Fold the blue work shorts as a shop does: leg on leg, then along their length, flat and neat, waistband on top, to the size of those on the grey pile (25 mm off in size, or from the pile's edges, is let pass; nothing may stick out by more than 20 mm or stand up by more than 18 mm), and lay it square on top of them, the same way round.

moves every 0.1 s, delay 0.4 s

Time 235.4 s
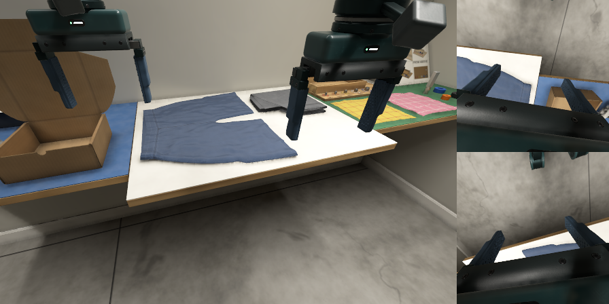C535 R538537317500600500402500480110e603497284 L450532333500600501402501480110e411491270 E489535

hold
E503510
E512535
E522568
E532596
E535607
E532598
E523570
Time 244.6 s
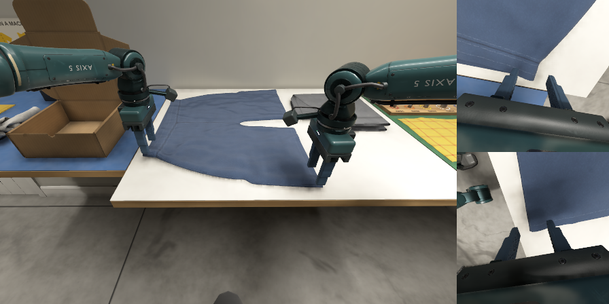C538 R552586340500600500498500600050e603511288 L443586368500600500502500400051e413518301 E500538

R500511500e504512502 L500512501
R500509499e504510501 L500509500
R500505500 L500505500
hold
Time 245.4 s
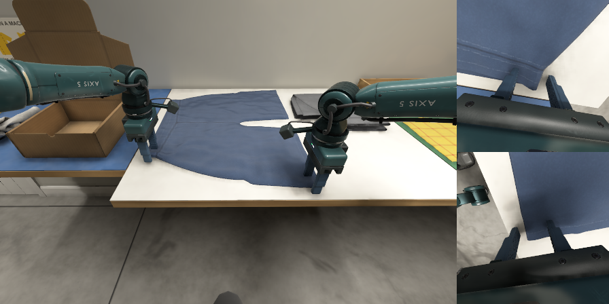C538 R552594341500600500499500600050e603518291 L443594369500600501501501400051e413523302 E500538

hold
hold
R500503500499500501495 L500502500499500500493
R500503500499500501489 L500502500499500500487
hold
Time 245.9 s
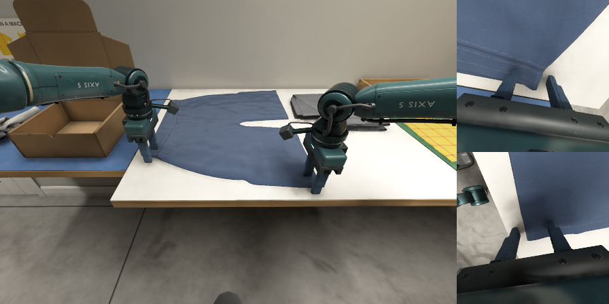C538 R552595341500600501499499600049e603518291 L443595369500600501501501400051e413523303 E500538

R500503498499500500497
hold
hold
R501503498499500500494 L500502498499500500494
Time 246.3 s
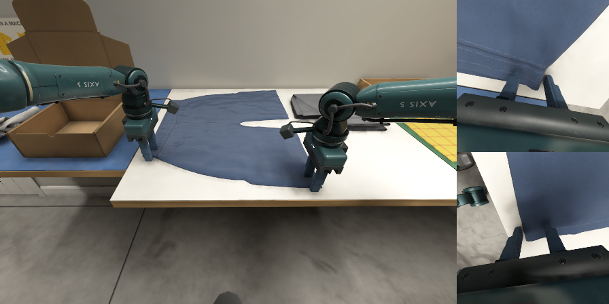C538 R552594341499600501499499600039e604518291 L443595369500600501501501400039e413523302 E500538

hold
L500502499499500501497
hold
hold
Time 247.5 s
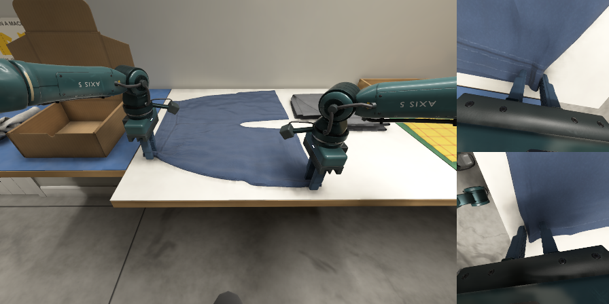C538 R552594341499600500499500600021e604518291 L443594369500600501501501400025e413523303 E500538

hold
R501503500500500500491 L500502500499500500494
hold
hold
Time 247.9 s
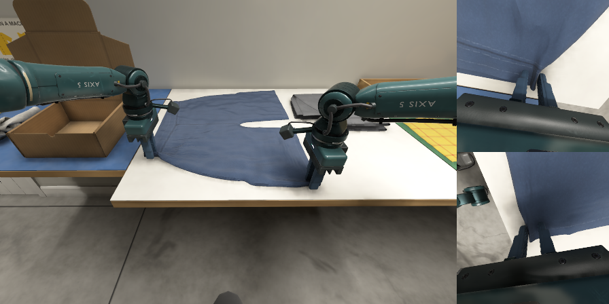C538 R552594341500600500499500600020e604518291 L443594369500600501501501400018e413523302 E500538

hold
R500503499499500500497 L499502500500500500495
R500503499499500500497
L499502500
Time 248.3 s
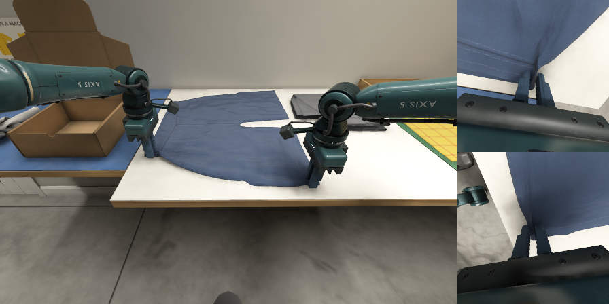C538 R552594341500600501499499600012e604518291 L443594369500600501501501400013e413523302 E500538

hold
hold
hold
hold
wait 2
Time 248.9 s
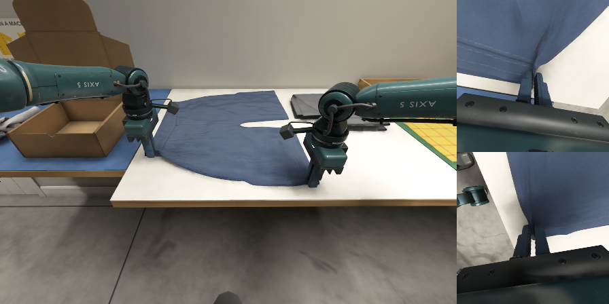C538 R552594341500600501498499600009e604518291 L443594369500600501500501400007e413523302 E500538

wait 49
R500499499 L499499500
R500495499 L499495499
R500488498499500500495 L500490497499499500495
R501482496 L500486494
R501480493 L500485490500500500500
R500479490 L499487487
R499479487 L499488484
R500480484 L500490481
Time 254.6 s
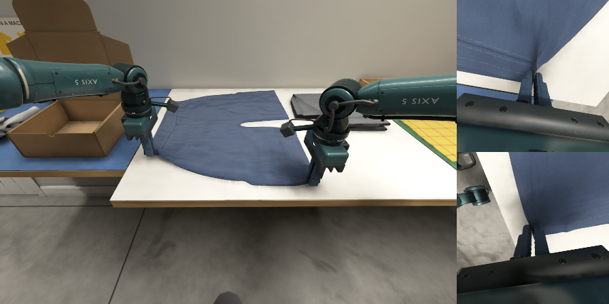C538 R552592340500600500498500600004e604517290 L443592368500600500501500400004e413521302 E500538

R501483482e508490487 L500492479
R500485481e507491488 L500493478
R500487480e508494488 L500495478e484497489
R500489480e508495488 L500496477e484500489
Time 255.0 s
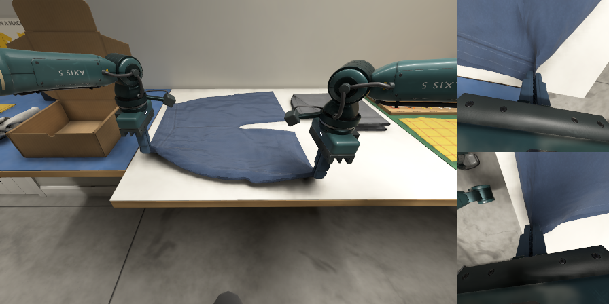C538 R552583336500600500498500600003e606513287 L443586363500600501501501400003e408517298 E500538

R500491479 L499497477
R500493478 L500497477
R501494479 L500498477
R501496481 L500498479
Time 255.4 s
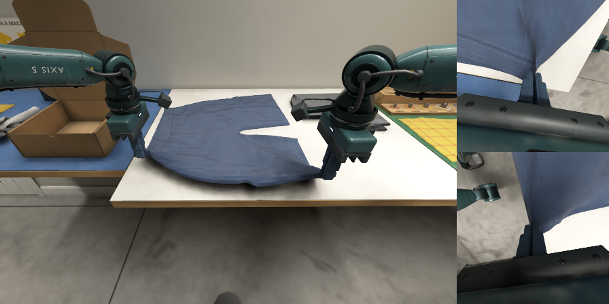C538 R552576328500600500498500600003e610510281 L443584353500600501501501400003e402514293 E500538

R500497485 L500499484
R500499489 L500500489
L500500494
R500500498
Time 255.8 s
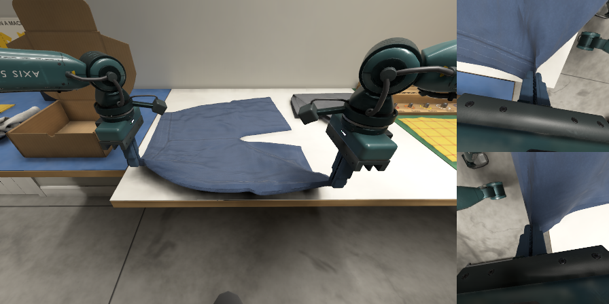C538 R552573319500600500498500600003e613509276 L443582343500600501501501400003e395512287 E500538

hold
hold
hold
R500497499 L500499498
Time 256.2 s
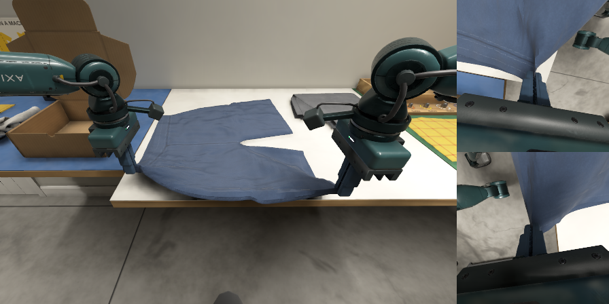C538 R552572314500600500498500600003e615509274 L443582338500600500501500400003e393512285 E500538

R500495498 L500497497
R500492497 L500495496
R501489497500501500500 L500493494
R501486497 L500492493
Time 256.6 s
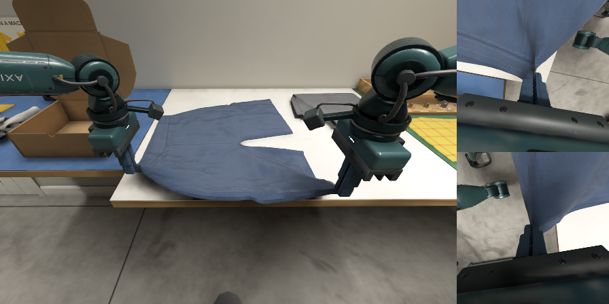C538 R552572314500600500498500600003e615509274 L443582338500600500501500400003e393512285 E500538

R500484496e500493494 L500490493
R500481497e499491494 L500489495
R500478499e499492495 L500487496499499501500
R500477501e498492496 L500487498
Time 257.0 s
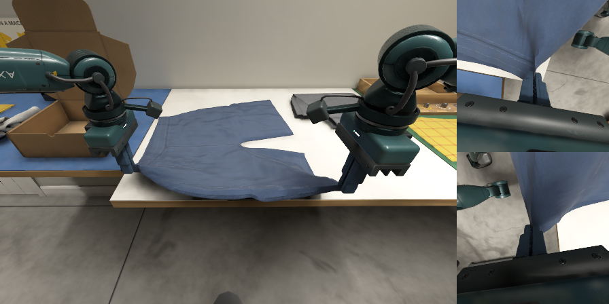C538 R552568313500600500499500600003e615508273 L443580336500600501501501400003e392511284 E500538

R500476502 L500486500500500500500
R500475504 L500486501
R500475507501500500500 L500486501
R500478510502500500500 L500488503501500500500e503492498
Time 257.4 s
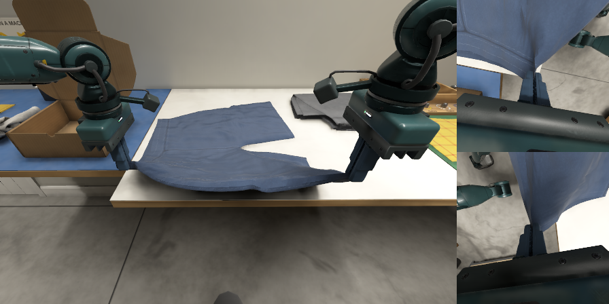C538 R552559312500600500499500600003e615505271 L444575334499600500502500400003e391509282 E500538

R500479513503500500500 L500488505502500500500e503493498
R501480517504500500500 L500489509502500500500
R500481521505500500500 L500489512503500500500
R500482524505500500500 L500490514503500501500
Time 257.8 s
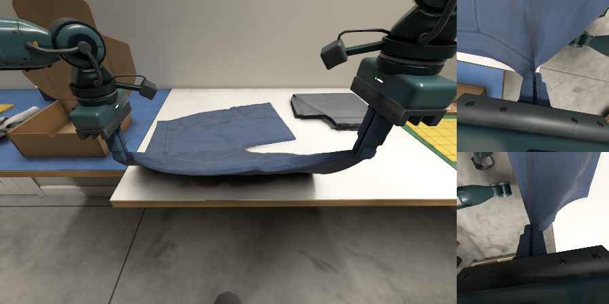C538 R552549314500600501499499600003e613502270 L444569334500600500501500400003e392508281 E500538

R500482527504500499500e488491507 L500490516503500501500
R501484528504500499500e487491508 L500491517503500500500
R500486528505500500500e488494508 L499492517503500500500
R500488528505500500500 L499493516503500500500
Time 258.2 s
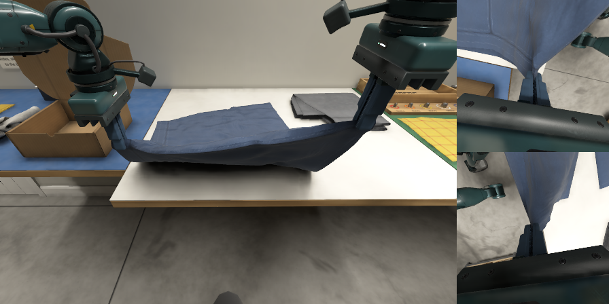C538 R552540322499600507499493600003e610499271 L444564338500600504501504400003e393505281 E500538

R500488527505500500500 L500494515503500500500
R500489526504500500500 L500495515503500500500
R500490526504500500500 L500495515503500500500
R500491527504500500500 L500495515503500500500
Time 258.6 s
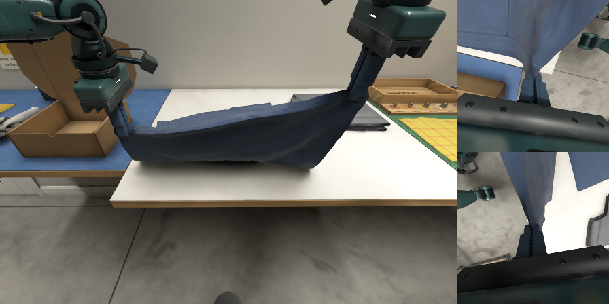C538 R552533334499599513499487599003e605496275 L443560346499600508501508400003e396504283 E500538

R500492526505500500500 L500496514503500500500
R500493524504500500500 L500496513503500500500
R500494522504500500500 L500497512503500500500
R500496519 L500498511
